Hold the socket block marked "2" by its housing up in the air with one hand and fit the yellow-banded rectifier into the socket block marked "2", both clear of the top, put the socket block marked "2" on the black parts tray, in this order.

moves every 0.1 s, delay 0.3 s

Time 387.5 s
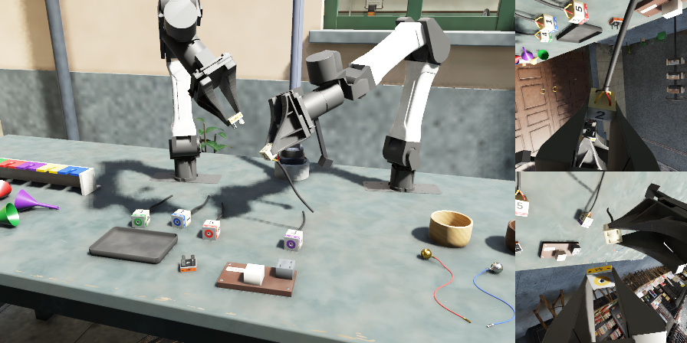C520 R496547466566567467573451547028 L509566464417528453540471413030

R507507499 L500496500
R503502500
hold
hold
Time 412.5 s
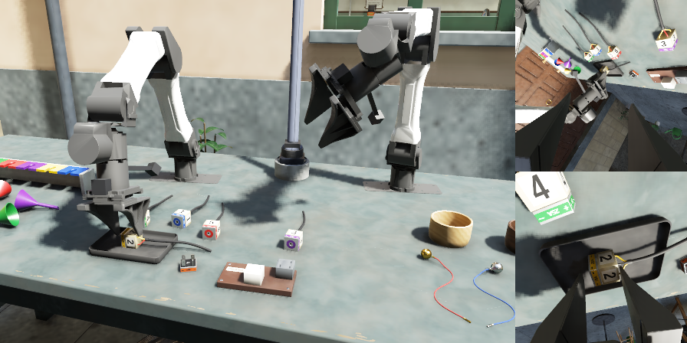C520 R438603448505595471596487474059 L530558463420560501530541414075

R499457500499500500500
R499469501
R500481502
R500489501500500499500
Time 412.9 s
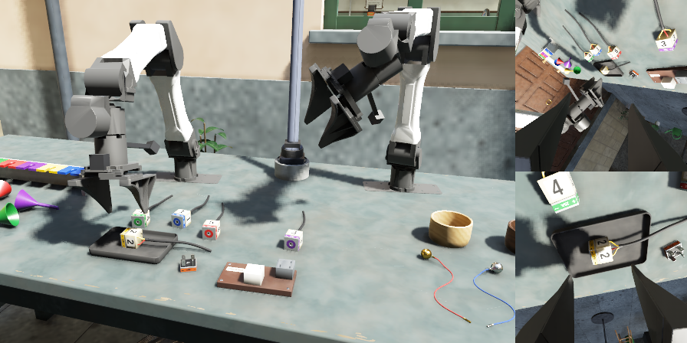C520 R438588448505595470596487475075 L530558463420560501530541414075

hold
hold
hold
hold
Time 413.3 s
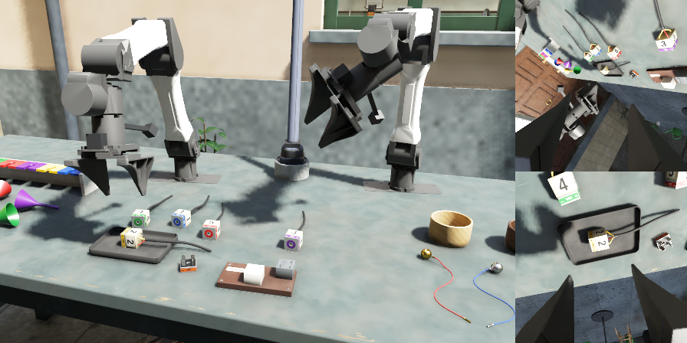C520 R438583449505595470596487475075 L530558463420560501530541414075

R499499500500500500500
hold
hold
hold
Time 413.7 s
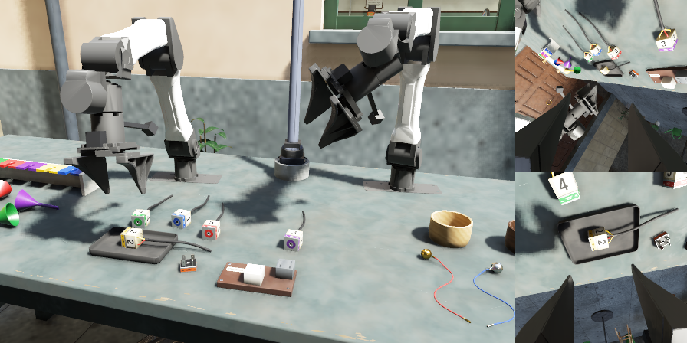C520 R438582449505595470596487475075 L530558463420560501530541414075

hold
hold
hold
hold
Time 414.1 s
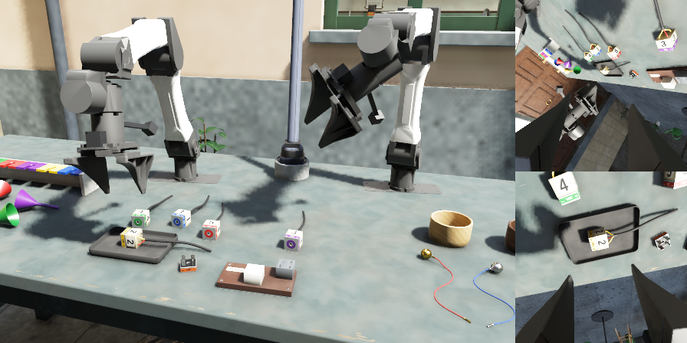C520 R438582449505595470596487475075 L530558463420560501530541414075

done
